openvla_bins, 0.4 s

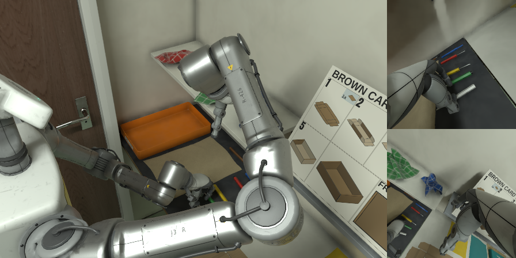R 102 -13 972, 0 77 64, 86 -33 39, 104, tips 9 -10 133, 25 112 135, 7 113 135, -11 113 131. L 30 262 1355, 1 77 64, -76 42 -50, 12, tips 16 -31 122, 18 -71 124, 7 -47 81, -11 -43 71. Base. Camera 1108, -1 -77 -64

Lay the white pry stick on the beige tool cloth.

128 128 128 128 128 128 255 128 128 128 128 128 128 128 128 128 128 128 128 125 135 137 128 128 128 31 128 128 128 128 128 128 128 128 128 128 128 128 128 128 128
